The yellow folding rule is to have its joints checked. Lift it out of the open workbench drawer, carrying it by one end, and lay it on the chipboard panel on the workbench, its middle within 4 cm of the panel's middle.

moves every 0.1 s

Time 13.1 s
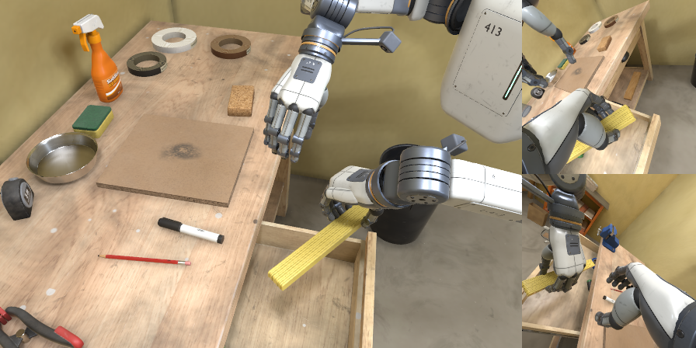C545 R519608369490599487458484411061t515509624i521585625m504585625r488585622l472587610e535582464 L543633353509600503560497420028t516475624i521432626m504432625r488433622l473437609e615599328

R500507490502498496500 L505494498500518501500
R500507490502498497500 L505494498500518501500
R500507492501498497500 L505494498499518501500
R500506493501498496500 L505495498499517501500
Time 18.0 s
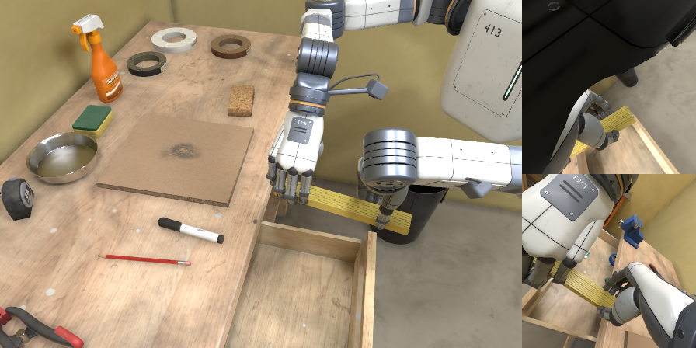C545 R521626359503600499466500406028t516519625i522562626m504562626r488561622l473557609e536588449 L553626348502600495463496407029t514477624i521433625m504432625r488432622l473437609e603587336

Lt500503500i500497500m500497500r500497500l500496500
Lt500504500i500495500m500495500r500495500l500494500
Lt500510500i500488500m500489500r500489500l500487500
Lt501508500i500491500m500492500r500491500l500488500
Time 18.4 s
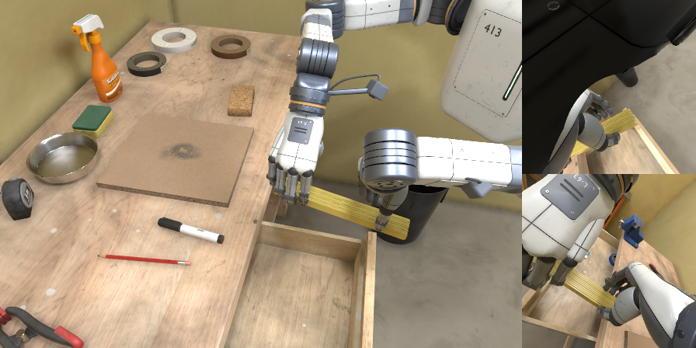C545 R521627359503600499466500406028t516519625i522562626m504562625r488561622l473557609e536588449 L553625348502600496463497407041t514482624i521427626m504426626r488426622l472430609e603587336

Lt501504500l500490500
Ll500494500
Lt500499500l500497500
R499500501 Lt500504500i500495500m500495500r500495500l500494500
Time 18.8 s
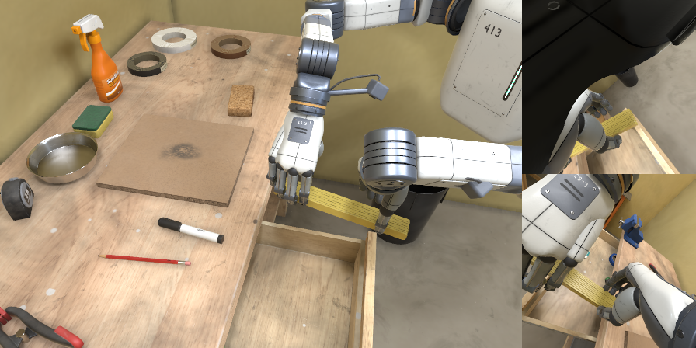C545 R521627359503600499466500406028t516519625i522562626m504562625r488561622l473557609e536588449 L553625348502600496463496407050t515486624i521421625m504421626r488420622l472419609e603587336

R496500505500503499500 L500494500t500512500i500488500m500487500r500488500l500490499
R491500511500506499500 L500487500e499488499
R484499519499509500500 L503476498e502479498
R478500525499512500500 L507469493500499500500e507475495
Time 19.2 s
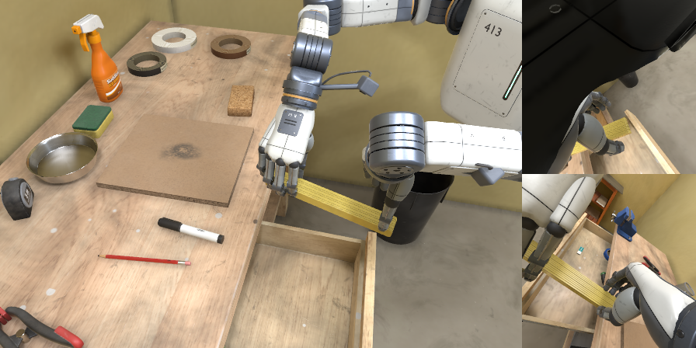C545 R516627365503600498456500410028t516519625i522562626m504562625r488561622l473557609e536588454 L554618347501600495463496407073t515497625i521409626m503409626r488409622l472409608e603582335

R474500530499515500500 L512472489500493500500e515479488
R471500534499517500500 L517480485500487500500e523486481
R468501537499518500500 L520486483500485499500e528494480
R468500537499518500500 L519490483500487499500e526497483
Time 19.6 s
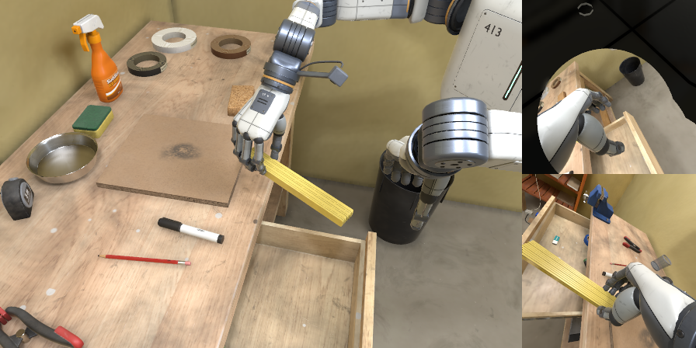C545 R503627380502600495435498424028t516519625i522562626m504562625r488561622l473557609e535588465 L561609341503600496480496402074t515498624i521409626m503408625r488408622l472409608e612575329

R468500537499518500500 L514494487500490500500
R469500536499518500500 L509497491500493500500
R469500536499518500500 L504499496
R468499537499518500500 L502499499
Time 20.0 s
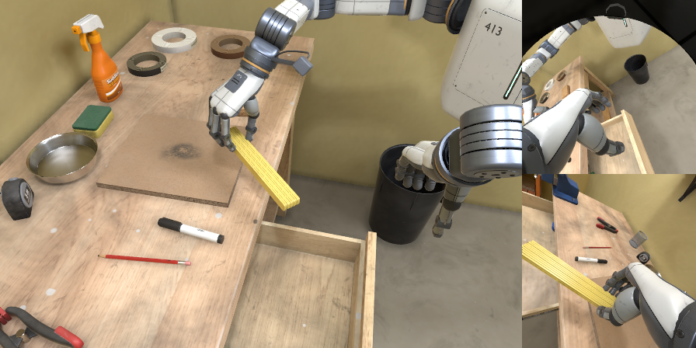C545 R489627395501600493417497444028t516519625i522562626m504562625r488561622l473557609e536587475 L565608338503600496488496401074t515498624i521409626m503408626r488408622l472409608e619575325

R468500537499518500500
R468500537499518501500
R469500535499518500500
R469499535498518500500
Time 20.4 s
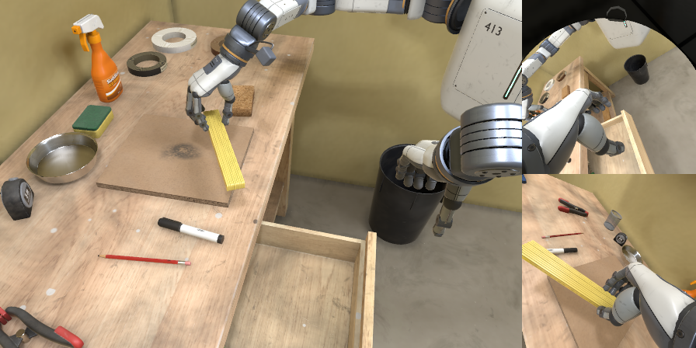C545 R477627409499600492406496465028t516519625i522562626m504562625r488561622l473557609e537587480 L565608338503600496488496401074t515498624i521409626m503408625r488408622l472409608e619575325

R468500536498518501500
R469502535499517501500
R470509534499518500500
R472516532499517500500
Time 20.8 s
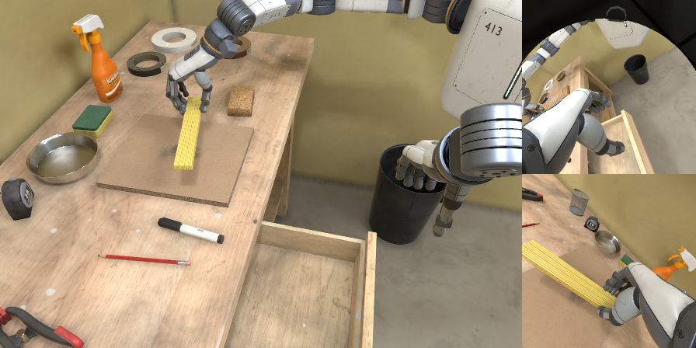C545 R461630426496599491400495495028t516519625i522562626m504562625r488561622l473557609e537587481 L565608338503600496488496401074t515498624i521409626m503408625r488408622l472409608e619575325

R479526525500510500500
R487530515
R493527508500500501500
R497519503
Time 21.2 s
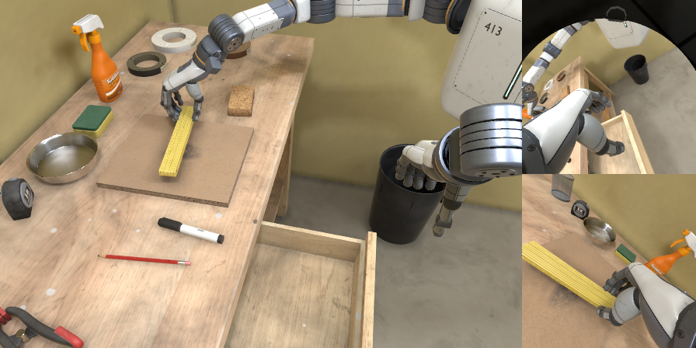C545 R456641432495599491400495500028t516519625i522562626m504562625r488561622l473557609e537591480 L565608338503600496488496401074t515498624i521409626m503408626r488408622l472409608e619575325

R499510501
Rt500533490i498482493
hold
hold
